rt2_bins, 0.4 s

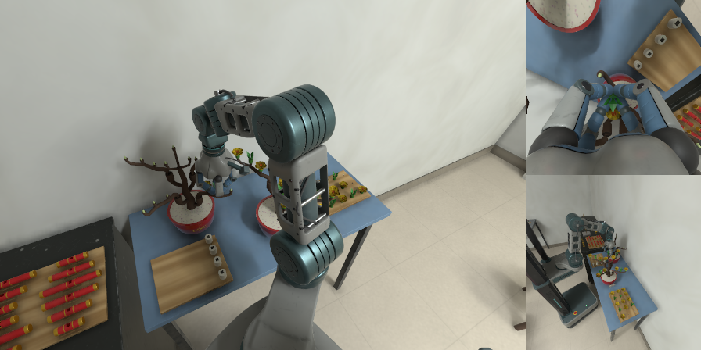R 483 -180 205, 8 2 -100, 47 88 6, 8, tips 0 -13 157, 13 0 157, 0 14 157, -15 0 156. Base. Head -45 44. Camera -2 105 789, 51 -51 -69, -71 -71 0

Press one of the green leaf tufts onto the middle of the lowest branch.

0 128 128 122 128 128 128 255 128 128 128 128 128 128 128 128 128 128 128 128 128 128 128 128 128
